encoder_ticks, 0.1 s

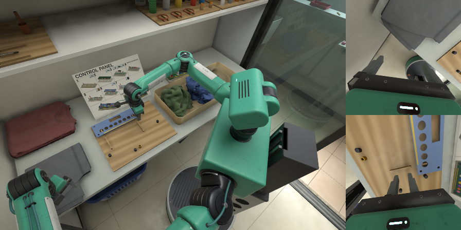R joints 95 28 -93 99 -86 89 14, 572 -73 953, 0 -1 -100, 84 -54 0, 26. L joints 117 64 -113 95 101 -90 29, 584 444 1020, 1 0 -100, 0 -100 0, 110. Torso joints 585. Base. Camera 180 417 1752, 20 -59 -78, -91 -40 6
3124,2362,989,3179,1066,3057,2212,26,3380,2779,761,3130,3199,1025,2373,110,585,0,0,2048

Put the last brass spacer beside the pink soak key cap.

3113,2304,988,3200,1057,3045,2291,26,3380,2779,761,3130,3199,1025,2373,110,585,0,0,2048
